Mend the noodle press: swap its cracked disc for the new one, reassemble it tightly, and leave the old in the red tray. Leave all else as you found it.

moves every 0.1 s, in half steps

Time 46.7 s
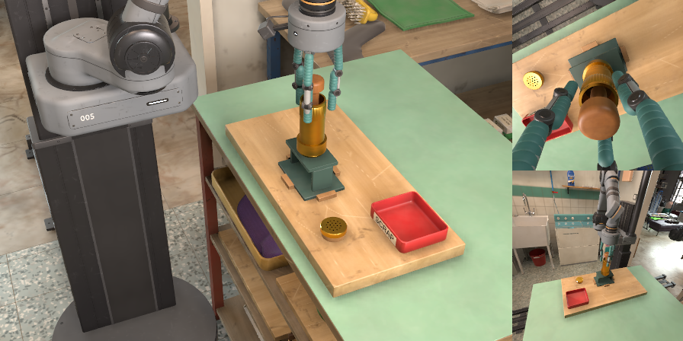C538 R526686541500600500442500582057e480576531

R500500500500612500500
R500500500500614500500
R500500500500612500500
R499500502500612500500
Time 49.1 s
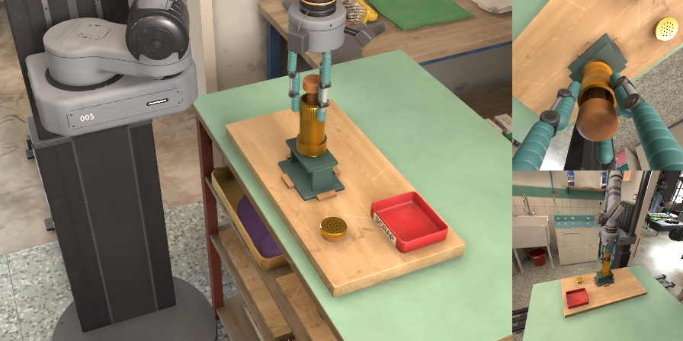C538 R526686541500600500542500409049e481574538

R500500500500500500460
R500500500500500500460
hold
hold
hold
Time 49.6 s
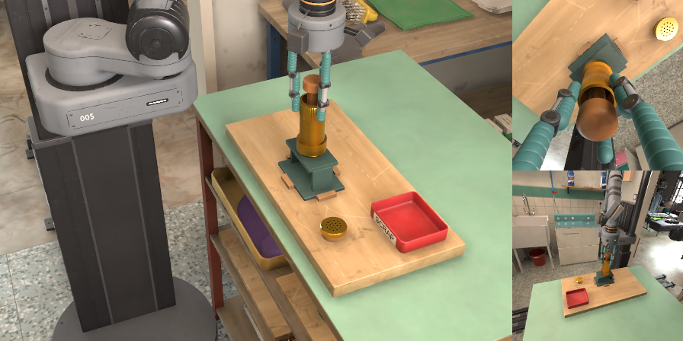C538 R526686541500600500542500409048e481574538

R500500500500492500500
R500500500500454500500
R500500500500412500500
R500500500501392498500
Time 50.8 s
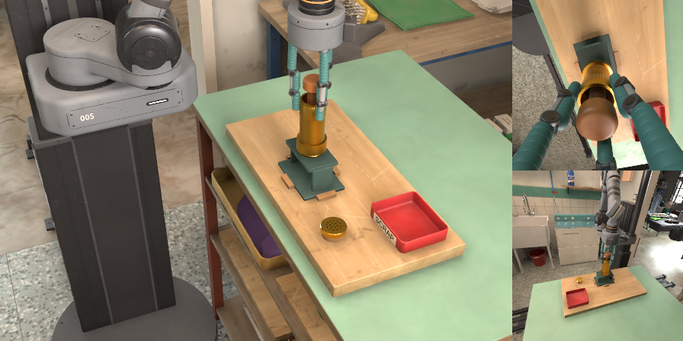C538 R526686541500600499557500582048e480575533

R499500497502388501500
R499500497502388501500
R499500497502388501500
R501500498502388501500
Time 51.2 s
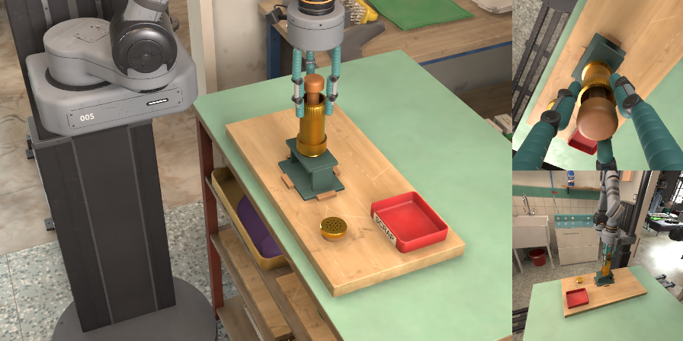C538 R526686541501600500477500597048e479576532

R501500498502388501500
R501500498502388501500
R501500498502388501500
R501500498500388500500
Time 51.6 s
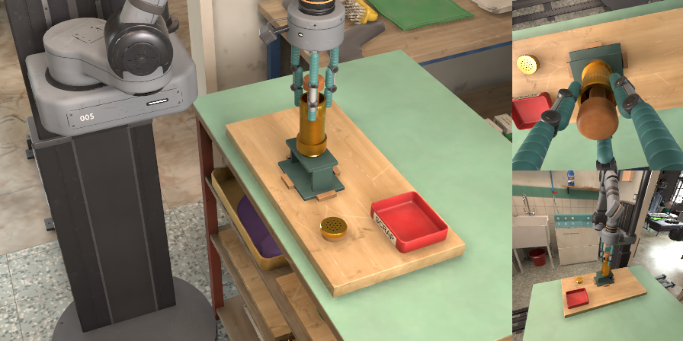C538 R526685541500600500413500549048e479577530

R501500498500388500500
R501500498500388500500
R501500498500386500500
R501500498502388501500
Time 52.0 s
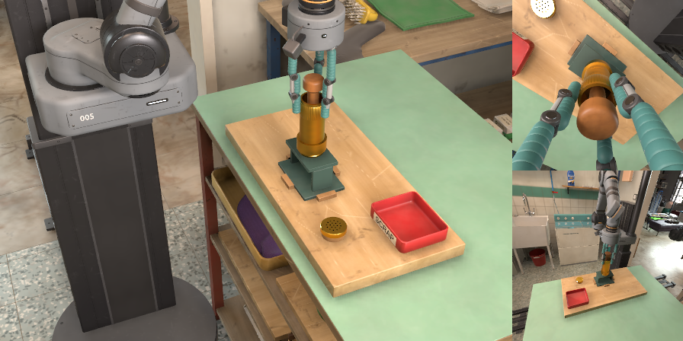C538 R526685541500600500405500468048e479577530

R501500498502394501500
R501500498502432501500
hold
hold
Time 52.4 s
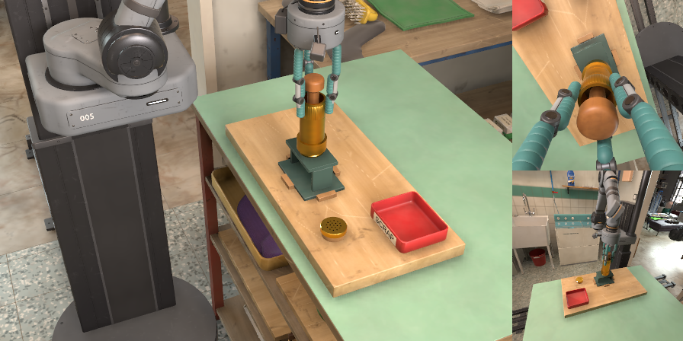C538 R526685541500600500425500433048e479578529

hold
R501500498502500501510
R501500498502500501509
hold
hold
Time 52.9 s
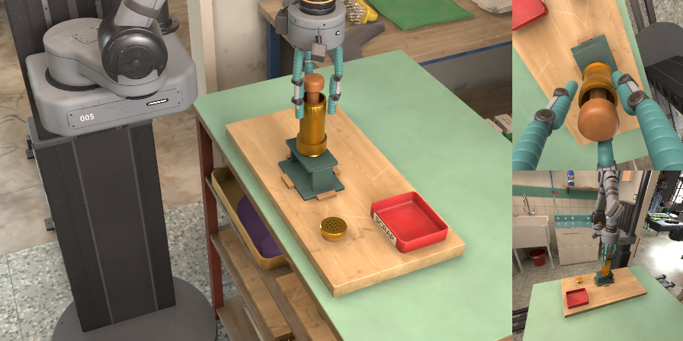C538 R526685541500600500426500433057e479578529

R499500502500526500500
R499500502500570500500
R500500500500602500500
R500500500499612502500
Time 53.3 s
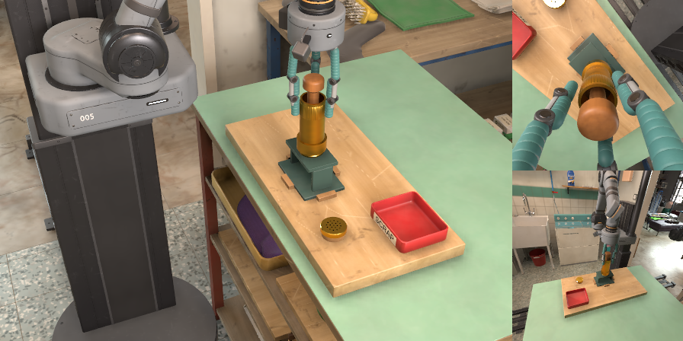C538 R526685541500600500404500471057e479577529

R500500500497612501500
R500500500497612501500
R500500500500612500500
R499500502500612500500
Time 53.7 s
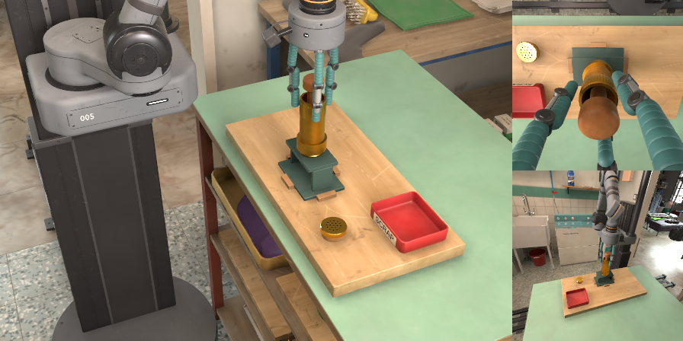C538 R526685541500600500414500551057e480577530

R500500500498614499500
R500500500498612499500
R500500500500612500500
R500500500500612500500
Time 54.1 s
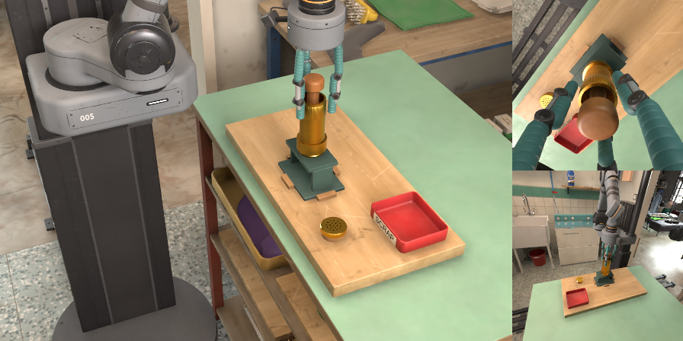C538 R526685541500600500480500598057e480576531

R500500500500612500500
R500500500499614502500
R500500500499612502500
R500500500498612499500
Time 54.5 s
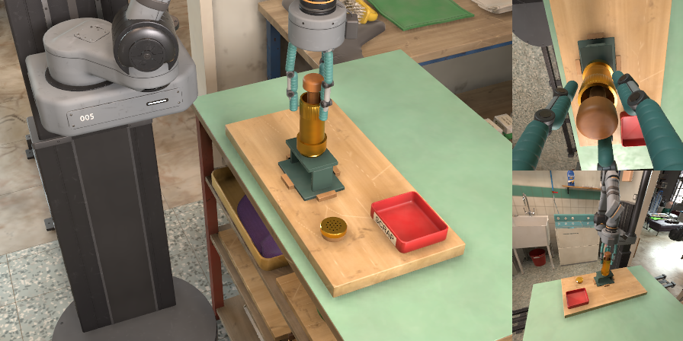C538 R526685541499600500560500580057e480576532

R500500500498612499500
R499500502498612499500
R500500500499612502500
R500500500499612502500e503496517
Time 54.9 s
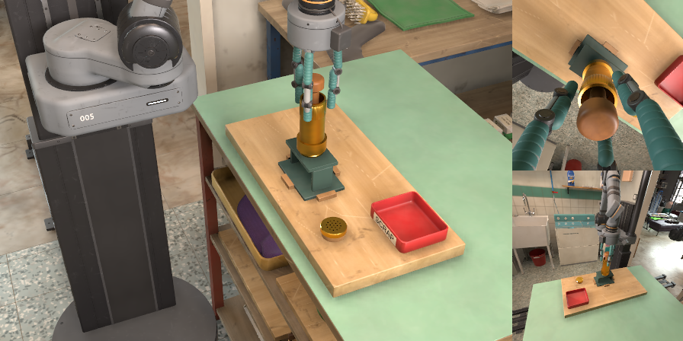C538 R526685541500600500599500510057e480575534

R500500500498614499500
R501500503498614499500
R499500502497612501500
R501500498499612502500
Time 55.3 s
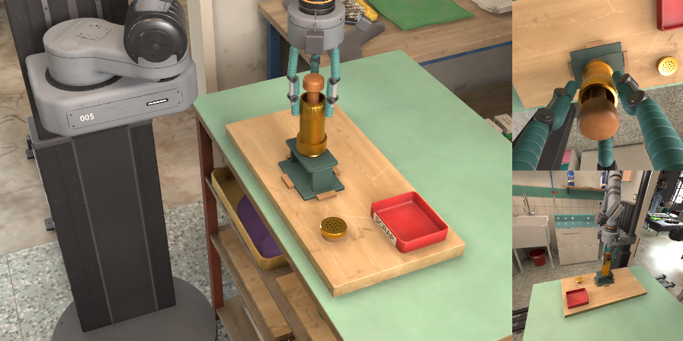C538 R526685541500600500574500433057e480574537

R500500500500588500500
R500500500500544500500
hold
hold
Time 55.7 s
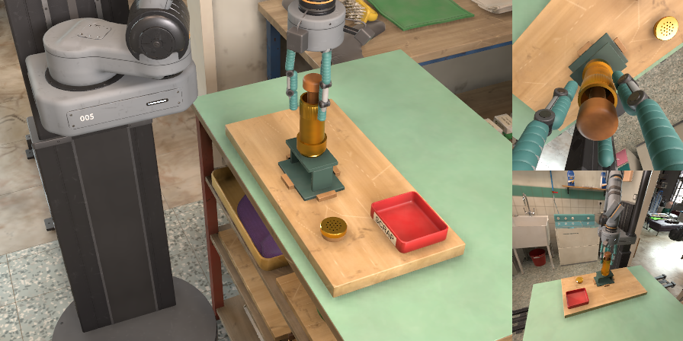C538 R526685541500600501542501409057e480574538

R500500500498498499460
R500500500498500499460
R499500502500500500460
R500500500500500500460
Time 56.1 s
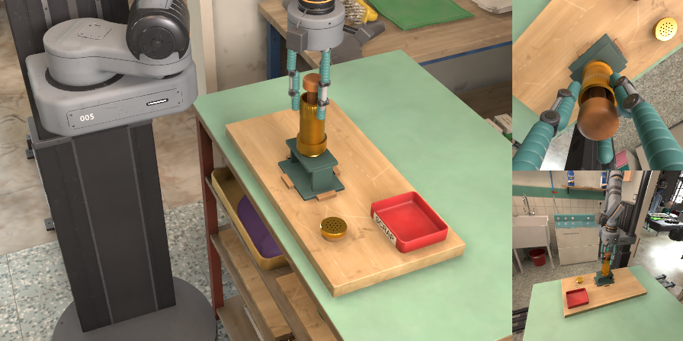C538 R526685541500600500542500409048e480574539

R500500500500500500490
R500500500500500500490
R500500500500492500490
R500500500500454500500
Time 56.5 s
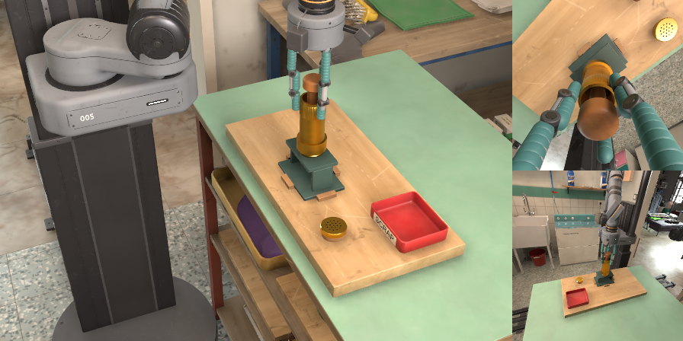C538 R526685541500600500544500410048e480574539

R500500500502412501500
R500500500502392501500
R500500500502388501500
R500500500502388501500
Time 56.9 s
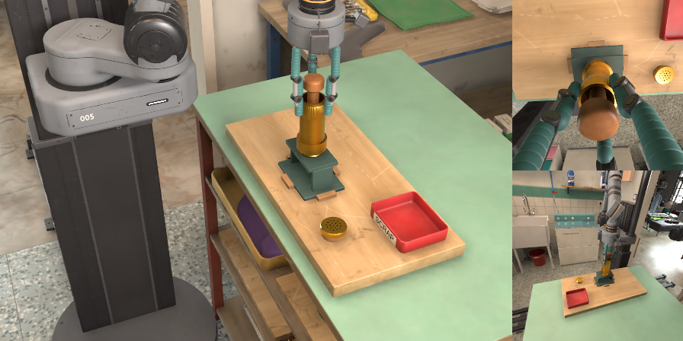C538 R526685541500600500592500462048e480574536

R500500500502388501500
R500500500502388501500
R500500500502388501500
R500500500502388501500
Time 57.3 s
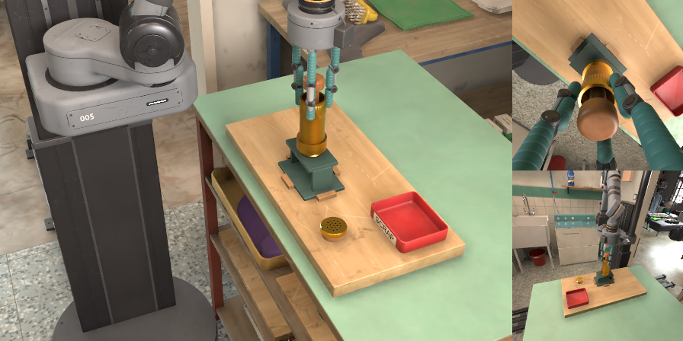C538 R526685541500600499590500543048e480575534

R500500500502386501500
R500500500502388501500
R500500500502388501500
R500500500502388501500
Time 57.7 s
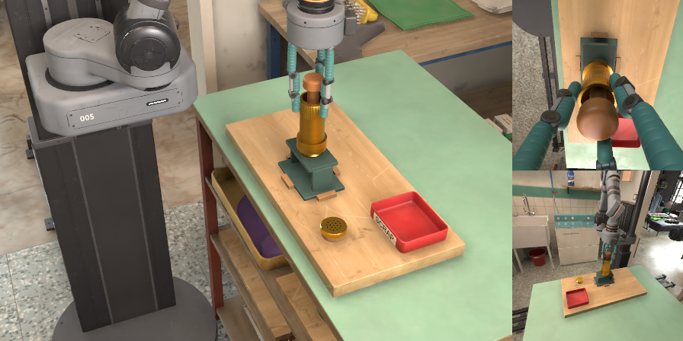C538 R526685541501600499529501596048e479575533

R500500500503388502500
R500500500502386501500
R500500500502388501500
R500500500502388501500
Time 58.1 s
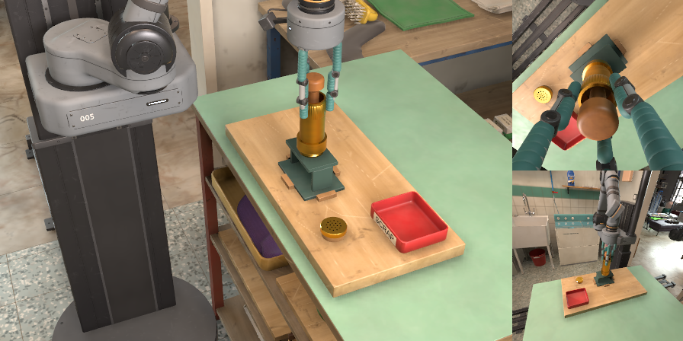C538 R526685541501600500458500591048e479576531

R500500500502386501500
R500500500502388501500
R500500500502388501500
R500500500502388501500
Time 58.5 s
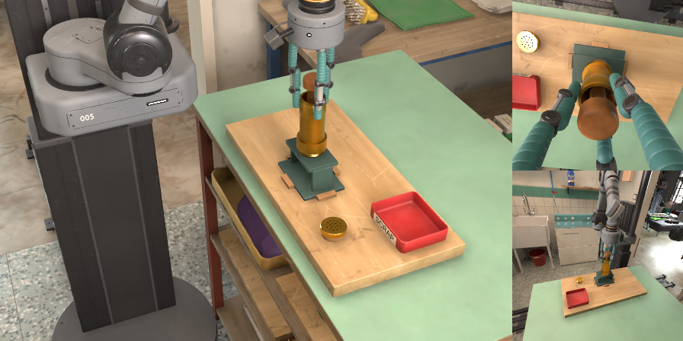C538 R526685541500600500402500519048e479577530

R500500500502388501500
R500500500502386501500
R500500500502394501500
R498500499502434501500
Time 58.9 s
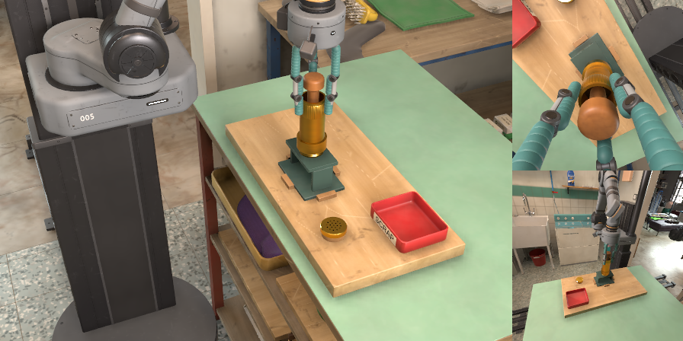C538 R526685541500600500419500442048e479577529

hold
R498500499500496500500
hold
hold
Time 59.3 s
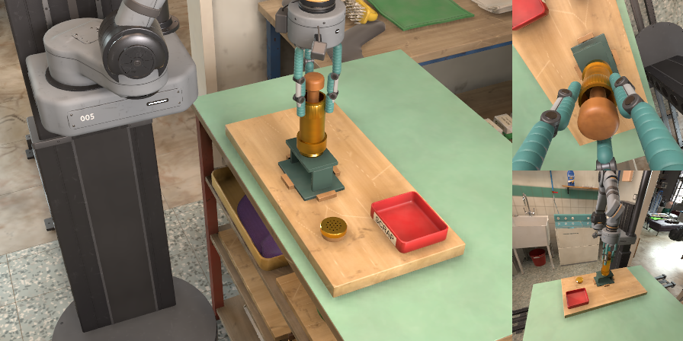C538 R526685541500600500426500433048e479577529

R498500499500502500510
R498500499500502500509
R500500500
hold
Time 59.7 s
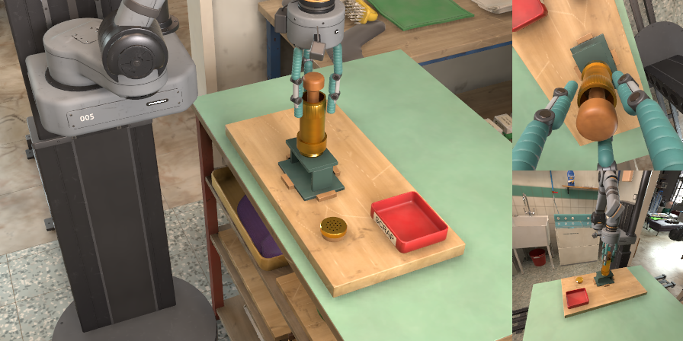C538 R526685541500600500425500434057e479577529

R502500501500506500500
R500500500500546500500
R500500500500588500500
R500500500500608500500
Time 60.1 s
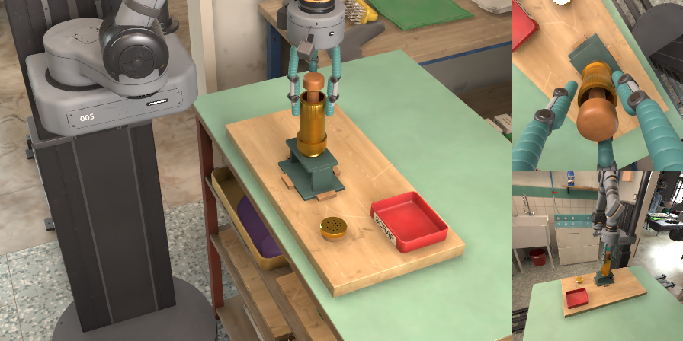C538 R526685541500600500408500462057e479577529

R502500501500612500500
R500500500500612500500
R500500500499612502500
R500500500499612502500
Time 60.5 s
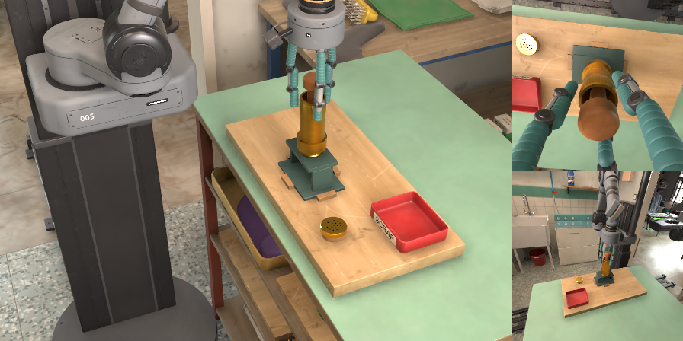C538 R526685541500600500409500542057e479577530

R500500500498614499500
R500500500498612499500
R500500500500612500500
R500500500499614502500
